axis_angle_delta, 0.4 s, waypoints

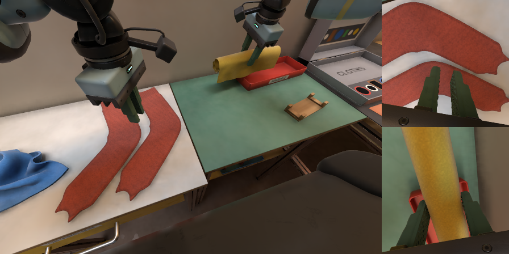R 628 -364 932, 20 1 -98, 98 6 21, 42. L 452 28 956, 0 1 -100, -89 46 0, 16. Base. Head -18 54. Camera 218 -23 1184, 57 -18 -80, -31 -95 0

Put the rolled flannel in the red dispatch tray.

right position: 2.1 -10.2 -0.3; rotation: 0.02 -0.95 0.31 2.6; gripper: 3.6
left position: 0.0 0.0 0.0
base: 0.0 0.0 0.0
head: 0.1 -0.2
